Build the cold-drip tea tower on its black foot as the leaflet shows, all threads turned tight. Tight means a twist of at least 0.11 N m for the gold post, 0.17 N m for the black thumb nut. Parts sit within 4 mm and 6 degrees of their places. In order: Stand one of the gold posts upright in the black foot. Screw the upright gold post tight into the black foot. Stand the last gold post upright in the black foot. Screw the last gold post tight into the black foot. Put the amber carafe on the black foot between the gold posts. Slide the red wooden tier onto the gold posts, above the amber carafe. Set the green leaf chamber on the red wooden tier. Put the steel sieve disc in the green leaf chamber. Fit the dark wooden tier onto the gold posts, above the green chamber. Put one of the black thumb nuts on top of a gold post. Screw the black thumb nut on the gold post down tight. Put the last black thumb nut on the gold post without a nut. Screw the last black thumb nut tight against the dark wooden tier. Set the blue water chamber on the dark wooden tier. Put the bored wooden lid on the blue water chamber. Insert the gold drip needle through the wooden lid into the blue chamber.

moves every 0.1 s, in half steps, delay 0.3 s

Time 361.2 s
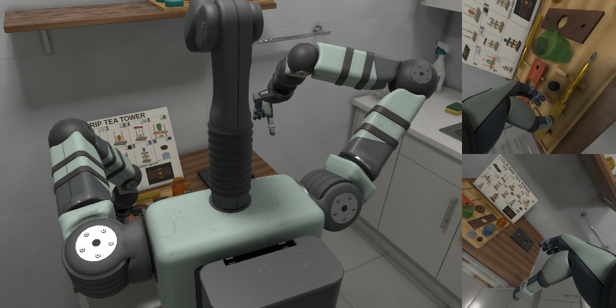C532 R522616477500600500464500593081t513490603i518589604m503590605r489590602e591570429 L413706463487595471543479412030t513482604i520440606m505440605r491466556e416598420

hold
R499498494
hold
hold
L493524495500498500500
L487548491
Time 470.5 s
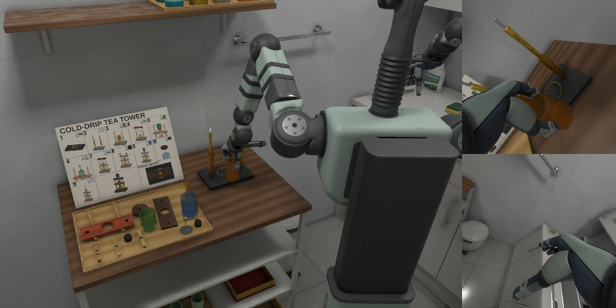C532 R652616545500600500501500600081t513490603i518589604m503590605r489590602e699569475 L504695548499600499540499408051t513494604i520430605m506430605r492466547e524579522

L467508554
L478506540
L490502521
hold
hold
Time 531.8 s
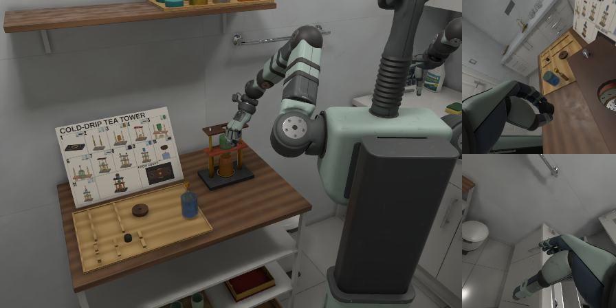C532 R652616545500600500501500600081t513490603i518589604m503590605r489590602e699570475 L504664546500600499560501580016t512477604i520447605m505450605r492464547e553572517

L522466594
L520496577
L512522543
L503532514
L499524498
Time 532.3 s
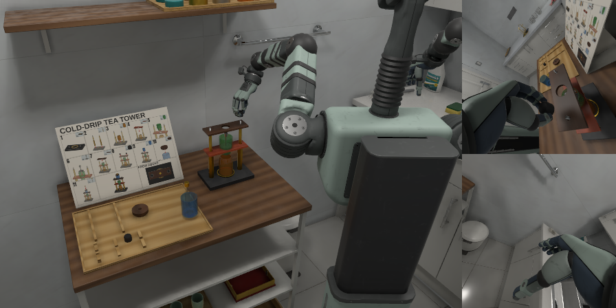C532 R652616545500600500501500600081t513490603i518589604m503590605r489590602e699570475 L509652572500600499559501580016t512477604i520447605m505450605r492464547e550582524

hold
L498500496503500501500
hold
hold
L497500495
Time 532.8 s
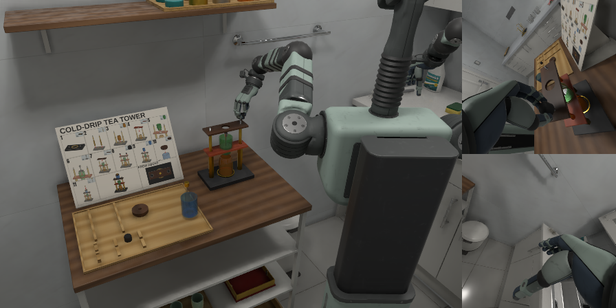C532 R652616544500600500501500600081t513490603i518589604m503590605r489590602e699570475 L510656574500600499559501580016t512477604i520447605m505450605r492464547e549586526

L494502492498500501500
L494506492
L497510495
L499512498
L499512498
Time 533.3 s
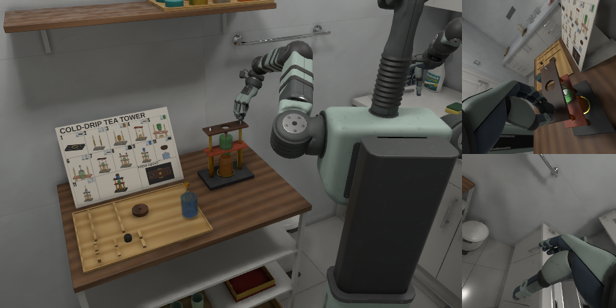C532 R652616545500600500501500600081t513490603i518589604m503590605r489590602e699570475 L509657573499600499559501580016t512477604i520447605m505450605r492464547e549586526

L498508496
hold
hold
hold
hold
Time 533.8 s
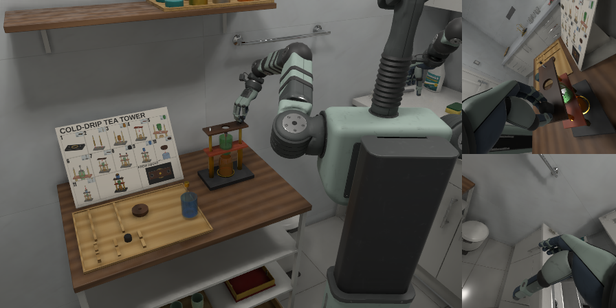C532 R652616545500600500501500600081t513490603i518589604m503590605r489590602e699570475 L509659573499600499559501580016t512477604i520447605m505450605r492464547e549587527

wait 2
Le501516506
hold
L501500497500500500500e501526511
Le502528513
Le502532513
Lt503483494i498511496r500499500e501532511
Le504536512
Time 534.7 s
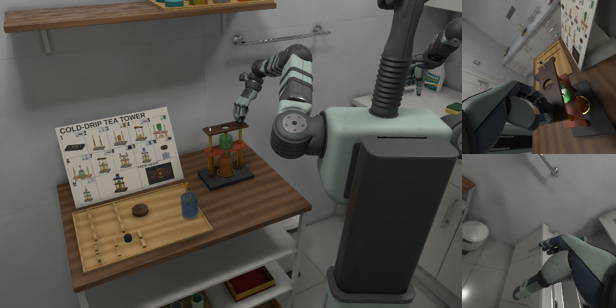C532 R652616545500600500501500600081t513490603i518589604m503590605r489590602e699569475 L509659573499600499559501580016t512477604i520447605m505450605r492464547e549590528

L498500496e504536512
L498504496499500503500e504528507
L500508496
L500506496498500501500
L498504496500514500500
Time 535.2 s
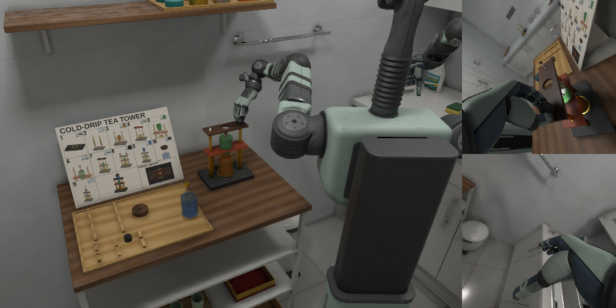C532 R652616545500600500501500600081t513490603i518589604m503590605r489590602e699570475 L509660573499600499559501581016t513477604i520447605m505450605r492464547e550597530

L496502496500540500500
L495502494499562498500
L494502496497570499500
L496502497500560500500
L496502497500532500500t501483495m500505498
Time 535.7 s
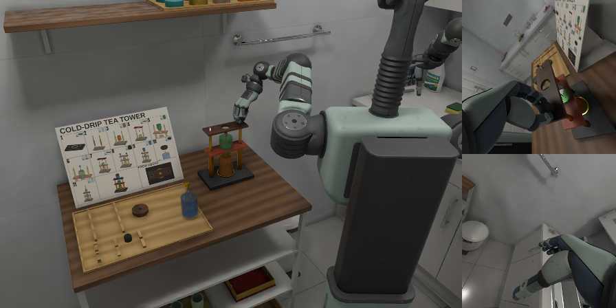C532 R652616545500600500501500600081t513490603i518589604m503590605r489590602e699570475 L509661573498600499573502568016t514477604i520447605m505450605r492464547e549590528

L496502497500510500500
L497502499
hold
L498502496500498500500t500490498i499506499m500503499
L496502497500494500500t500499500i500501500m500501500
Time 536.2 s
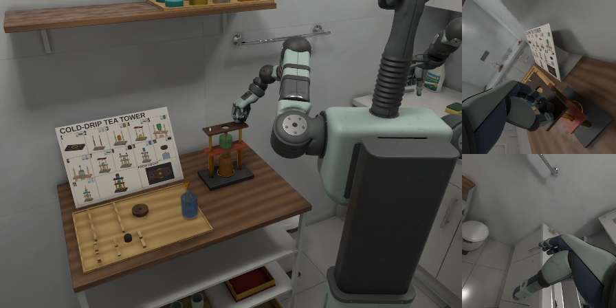C532 R652616544500600500501500600081t513490603i518589604m503590605r489590602e699570475 L509661573498600499592502540016t514477604i520447605m505450605r492464547e547581524

L497502499499490498500t500501500i500499500m500499500
L497502499501488497500
L497502499500488496500t501500500i500499500m500499500
L497500499500490496500t501501500i500499500m500499500
L497500499501474497500t501504500i500495500m500495500
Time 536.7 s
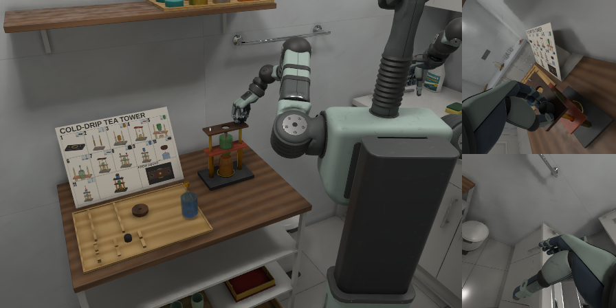C532 R652616544500600500501500600081t513490603i518589604m503590605r489590602e699570475 L509661573498600499590502543018t514479604i520446606m506449605r492464547e547582525

L496498497502442499500t500505500i500495500m500490500r500502504
L497500499502414499500t499504500m500492500r500501504e509600536
L501500502502406499500t499501500i500498500m500496500r500501504
L502500499500422500500t499499500r500501504
L501498493500458500500t499498500r500501504
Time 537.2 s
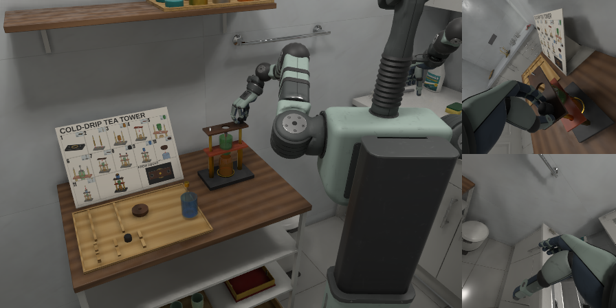C532 R652616544500600500501500600081t513490603i518589604m503590605r489590602e699570475 L508661573501600499572500569029t514483604i520441605m506442605r492465549e548595530

Lr500501503
hold
Lt500499500r500500501
L499500498
Lt500499500i500502500m500501500
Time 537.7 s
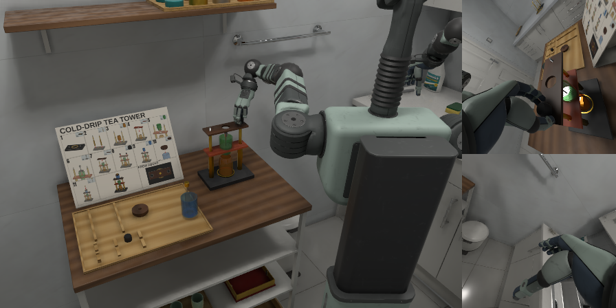C532 R652616544500600500501500600081t513490603i518589604m503590605r489590602e699570475 L508661573501600500535500594030t513482604i520440605m506439605r492466555e545604532

L499500498500502500500t500496500i500505500m500505500
L501498497500506500500t500495500i500506500
L501498497500510500500i500506500m500505500
L501498497500510500500t500496500i500504500m500505500
L501498497500510500500t500498499i499502499m500501499
